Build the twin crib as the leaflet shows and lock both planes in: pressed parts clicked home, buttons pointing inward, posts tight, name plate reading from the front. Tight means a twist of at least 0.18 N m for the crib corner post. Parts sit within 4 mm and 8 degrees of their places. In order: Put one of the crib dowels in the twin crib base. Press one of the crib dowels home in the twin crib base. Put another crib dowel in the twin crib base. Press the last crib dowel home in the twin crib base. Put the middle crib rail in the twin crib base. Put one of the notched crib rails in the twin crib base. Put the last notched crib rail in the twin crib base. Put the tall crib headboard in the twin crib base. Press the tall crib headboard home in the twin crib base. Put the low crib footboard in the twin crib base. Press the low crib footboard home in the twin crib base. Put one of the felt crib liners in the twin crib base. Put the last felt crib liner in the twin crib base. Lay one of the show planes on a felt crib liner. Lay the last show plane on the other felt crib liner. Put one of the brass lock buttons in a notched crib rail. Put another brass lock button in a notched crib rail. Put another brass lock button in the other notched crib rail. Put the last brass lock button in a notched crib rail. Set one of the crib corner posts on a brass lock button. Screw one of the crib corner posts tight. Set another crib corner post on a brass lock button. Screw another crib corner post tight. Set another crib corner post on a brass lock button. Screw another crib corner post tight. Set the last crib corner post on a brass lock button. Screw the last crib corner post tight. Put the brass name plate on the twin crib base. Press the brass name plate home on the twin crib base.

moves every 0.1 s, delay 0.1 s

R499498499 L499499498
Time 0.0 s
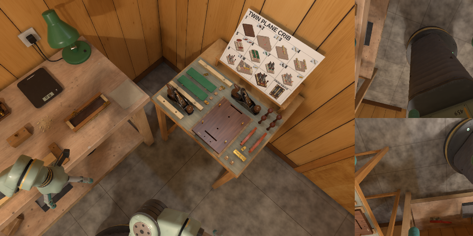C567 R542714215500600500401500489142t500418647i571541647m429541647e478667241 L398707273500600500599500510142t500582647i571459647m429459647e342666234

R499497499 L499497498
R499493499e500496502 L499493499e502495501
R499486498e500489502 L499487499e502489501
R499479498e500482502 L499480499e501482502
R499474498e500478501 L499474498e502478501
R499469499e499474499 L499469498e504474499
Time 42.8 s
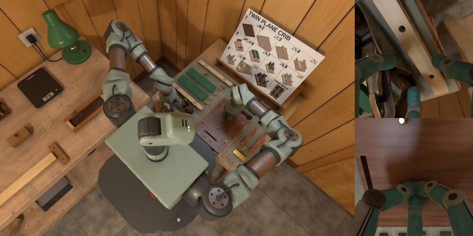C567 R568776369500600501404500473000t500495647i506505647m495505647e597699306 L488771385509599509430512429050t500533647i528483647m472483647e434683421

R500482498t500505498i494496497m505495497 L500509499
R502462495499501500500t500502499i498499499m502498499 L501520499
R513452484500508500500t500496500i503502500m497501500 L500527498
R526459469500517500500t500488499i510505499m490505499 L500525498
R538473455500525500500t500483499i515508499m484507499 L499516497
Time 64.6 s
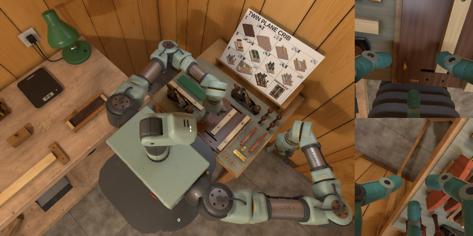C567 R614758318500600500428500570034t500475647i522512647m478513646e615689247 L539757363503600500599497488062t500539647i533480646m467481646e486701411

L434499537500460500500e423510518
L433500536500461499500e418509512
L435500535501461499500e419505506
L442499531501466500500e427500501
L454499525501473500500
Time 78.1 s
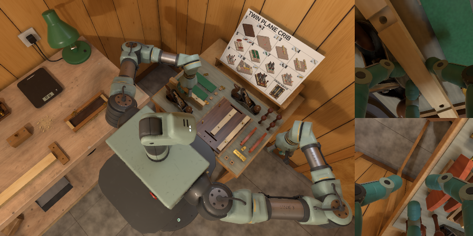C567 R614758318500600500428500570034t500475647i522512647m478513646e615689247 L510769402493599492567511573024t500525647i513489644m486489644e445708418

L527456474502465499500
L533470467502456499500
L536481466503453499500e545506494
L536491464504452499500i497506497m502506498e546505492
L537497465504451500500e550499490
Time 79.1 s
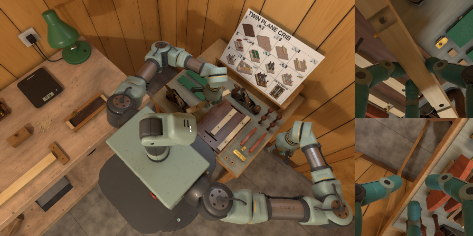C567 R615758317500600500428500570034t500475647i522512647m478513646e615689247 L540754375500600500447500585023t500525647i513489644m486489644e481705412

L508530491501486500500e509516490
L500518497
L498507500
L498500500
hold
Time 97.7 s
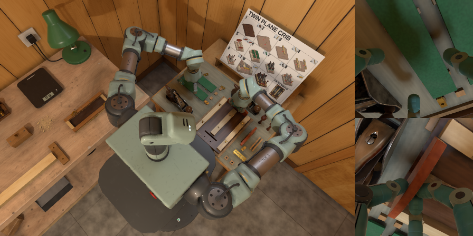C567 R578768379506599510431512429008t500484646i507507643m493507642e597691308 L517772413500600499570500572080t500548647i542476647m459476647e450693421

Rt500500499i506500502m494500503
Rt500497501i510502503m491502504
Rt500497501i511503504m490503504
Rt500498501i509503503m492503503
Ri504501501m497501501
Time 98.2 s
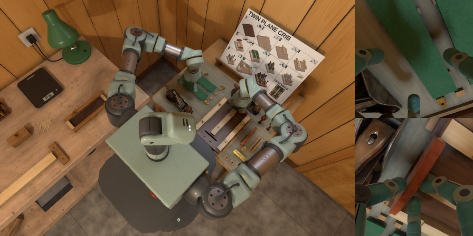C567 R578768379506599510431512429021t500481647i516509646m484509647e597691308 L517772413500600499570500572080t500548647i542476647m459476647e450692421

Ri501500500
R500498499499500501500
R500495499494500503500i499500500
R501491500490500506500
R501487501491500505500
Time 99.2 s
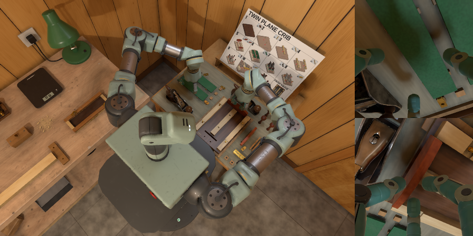C567 R579764380500600500430500428024t500480647i518510647m482510647e595687312 L517772413500600500570500572080t500548647i542476647m459476647e450692421

hold
Rt500505500i496498500m505497500
Rt500506500i495497500m506497500
Rt500506499m506497499
Rt500506499i495497499m506497499
R500499498t500506500i495497500m506497500
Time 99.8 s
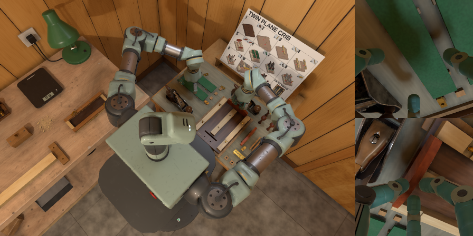C567 R579763380500600500430500428014t500485647i514508647m487508647e595687313 L517772413500600499570500572080t500548647i542476647m459476647e450692421

Ri495497500m505497500
Rt500504500i495497500m505497500
Rt500505500i495497500m505497500
Rt500502499i498499499m502499499
R500502498t500505497i494496496m507496496
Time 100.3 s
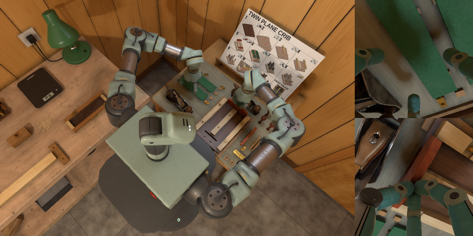C567 R579763380500600500430500428001t500492647i508504647m493504648e595687312 L517772413500600499570500572080t500548647i542476647m459476647e450692421

R500506498t500505497i493496496m507496496
R500507498t500505498
R500506499
R500507498
R500508498
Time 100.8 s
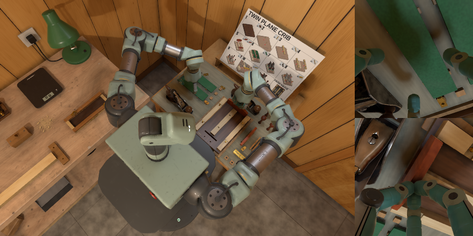C567 R579765380500600500430500428000t500493647i507504647m494504647e594688313 L517772413500600500570500572080t500548647i542476647m459476647e450692421

hold
hold
R500491499t500504498i495497498m505497498
R501478497500503500500t500499499i500500499m500500499
R504472487500514500500t500489500i509505500m491506500
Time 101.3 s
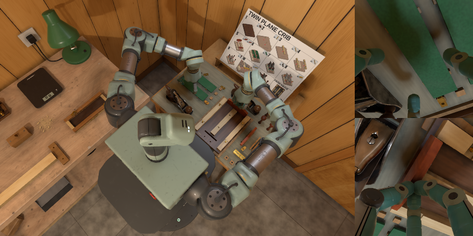C567 R579765380500600500430500428000t500492647i507504647m494504647e594688313 L517772413500600500570500572080t500548647i542476647m459476647e451693421

R507476474500527500500t500483500i514508500m485509500
R509485462500540500500t500484500i514508500m485509500
R511492457500547500500t500491500i509506500m490505500
R512497456500550501500i504503500
R513499456500550501500
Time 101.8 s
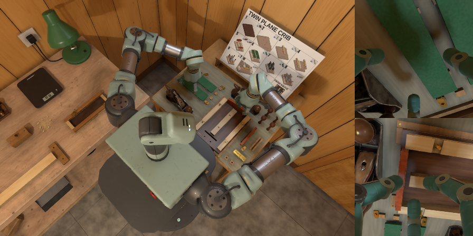C567 R581756371501600500409501458029t500476647i519511647m481511647e602684302 L517772413500600500570500572080t500548647i542476647m459476647e450692421

R513501457500550500500
R512505456499551500500
R511513457499550500500
R511520460499546500500
R508526471500533500500
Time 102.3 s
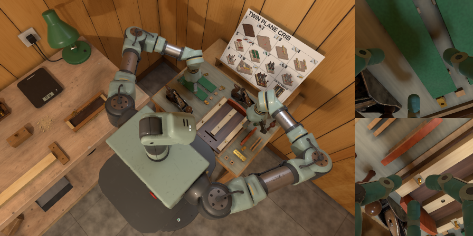C567 R588758349500600500410500543034t500475647i521512647m478512647e611690282 L518772413500600499570500572080t500548647i542476647m459476647e450693421

R505527482500520500500
R501518492500509500500
hold
R499500499
hold
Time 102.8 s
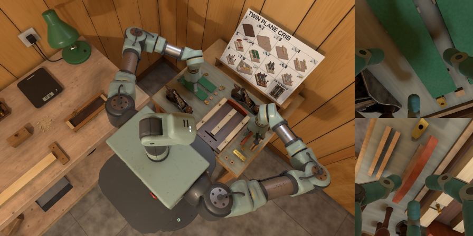C567 R590768341500600500429500570034t500475647i521512647m478512647e612698274 L518772413500600500570500572080t500548647i542476647m459476647e450693421

hold
R500508499
R500516500
R499522500
R499520500
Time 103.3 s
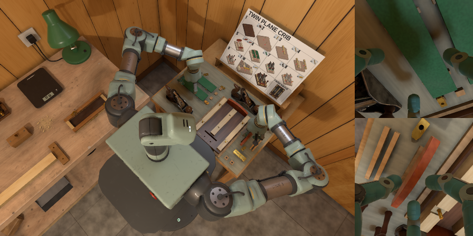C567 R590772341500600500429500570034t500475647i521512647m478512647e611700275 L518772413500600500570500572080t500548647i542476647m459476647e450693421

R499513499
hold
hold
hold
Rt500509500i493496500m508496500
Rt500512500i490494500m511494500
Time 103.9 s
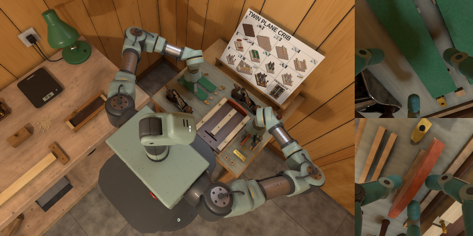C567 R590777341500600500429500570034t500475647i521512647m478512647e610703275 L518772413500600500570500572080t500548647i542476647m459476647e450693421

Rt500505499i496498499m504498499
Rt500505498i493496497m507496497
Rt500507496i491494495m509494495
Rt500509497i489493495m511493495
R499487499t500508496i492495496m508494496
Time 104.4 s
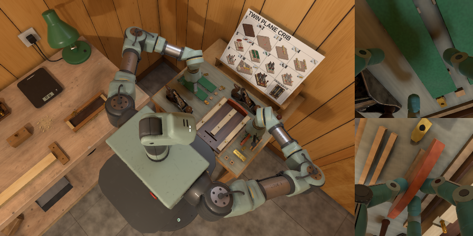C567 R590777341500600500429500570015t500483646i512508645m488508645e610703275 L518772413500600500570500572080t500548647i542476647m459476647e450693421

R499466500t500509496i495495497m504495497
R494453492500495500500i498495498m502495498
R482455477500485500500t500508497i496495497m504495497
R470469460499474499500
R462482449499465499500
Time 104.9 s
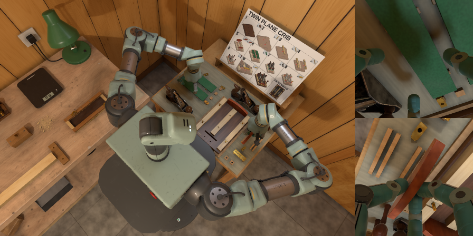C567 R588763339500600500424500565009t500484646i508507644m492507644e613695273 L518772413500600499570500572080t500548647i542476647m459476647e450692421

R456492449498459498500
R451497455498455498500
R447499473499452498500
R445499496500450498500e491494546
R446500520500451498500e484491567
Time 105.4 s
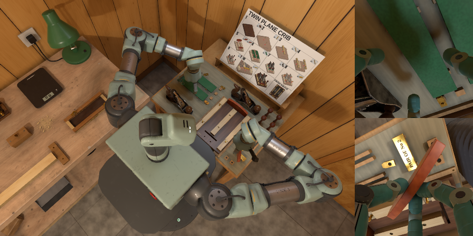C567 R568759318504600500400504506009t500483646i508507644m492507644e614690269 L518772413500600500570500572080t500548647i542476647m459476647e450693421

R449500538500455498500
R454506547500460499500
R458514548500464499500
R468523537501472499500
R480527522501483500500
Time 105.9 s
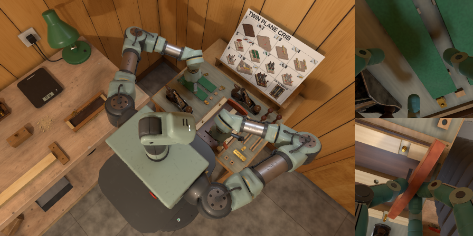C567 R548761332506600503417507445009t500483646i508507644m492507644e603688300 L518772413500600499570500572080t500548647i542476647m459476647e450693421

R492523508501492500500
R498513501
hold
hold
hold
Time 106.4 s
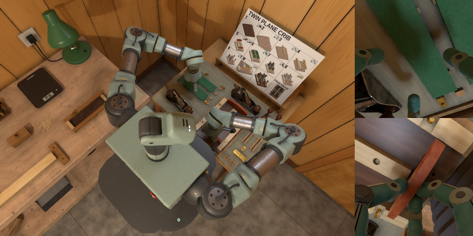C567 R541770341506600505431507428009t500483646i508507644m492507644e598693307 L518772413500600500570500572080t500548647i542476647m459476647e450692421

hold
hold
R500499498501500500500
R500501498501500499500
R500503498501500499500
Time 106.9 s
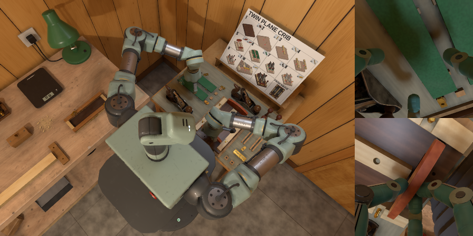C567 R540770341506600505431508428009t500483646i508507644m492507644e598693307 L517772413500600499570500572080t500548647i542476647m459476647e450693421

R500503498
R500503498
R500502498
hold
R500501499
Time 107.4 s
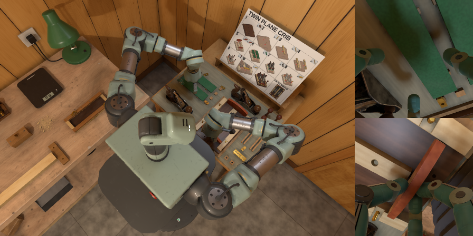C567 R540772340506600506431509428009t500483646i508507644m492507644e597694307 L517772413500600499570500572080t500548647i542476647m459476647e450693421

hold
R500501499
R500501499
R500503498
R500503498
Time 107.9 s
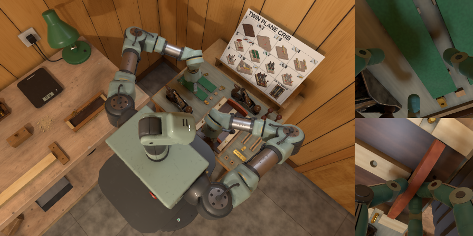C567 R540773341506600506431509428009t500483646i508507644m492507644e597695307 L517772413500600499570500572080t500548647i542476647m459476647e450693421

hold
hold
hold
Rt500504498i498498499m502498499
Rt500499500i500500501m501500500
Rt500498500i502501500m499501500
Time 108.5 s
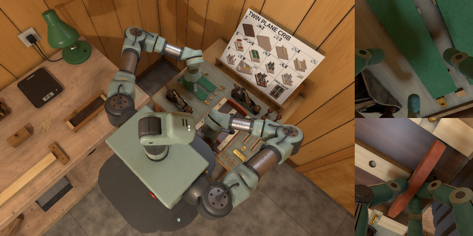C567 R540774341506600506431509428009t500483646i507507643m492507644e597696307 L517772413500600499570500572080t500548647i542476647m459476647e450693421

Rt500497500i503501500m497501500
R500499499
hold
Ri502501501m497501501
Ri505501502m496501502
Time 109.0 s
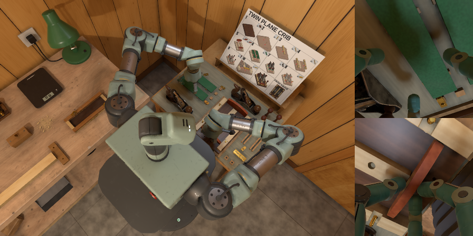C567 R541774340506600506431509428015t500480647i510508643m490508644e597696307 L518772413500600500570500572080t500548647i542476647m459476647e450693421

R501494500499500502500i506501502m495501502
R503485501495501505500i506501502m495501501
R503482502494501506500m497501501
R502487500496501505500
Rm499500501
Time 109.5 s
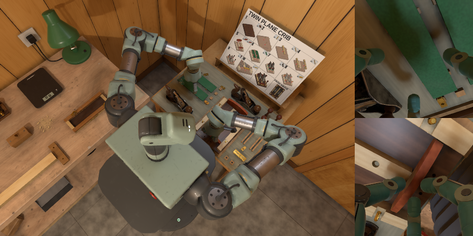C567 R541770341502600502430502429022t500480647i516510646m484510646e599693306 L517772413500600499570500572080t500548647i542476647m459476647e450693421

R500498498
hold
hold
Rt500505500i497498501m505497500
hold
Rt500505500i496498500m505497500
